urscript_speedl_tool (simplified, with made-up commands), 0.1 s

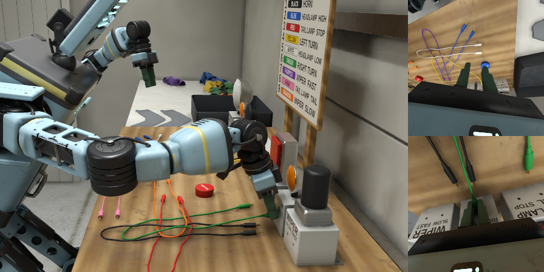R 179 475 929, 35 94 3, -7 -1 100, 10. L -200 302 1650, 23 97 -12, 44 1 90, 26. Base. Camera 519, 1 30 96, 100 -3 0

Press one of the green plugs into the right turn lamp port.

right: speedl(in_tool([-0.002, -0.009, 0.001, 0.00, 0.00, 0.00]), a=5)
right: rq_move(197)
left: speedl(in_tool([0.000, 0.000, 0.000, 0.00, 0.00, 0.00]), a=5)
left: rq_move(194)
set_base([0.000, 0.000, 0.00])
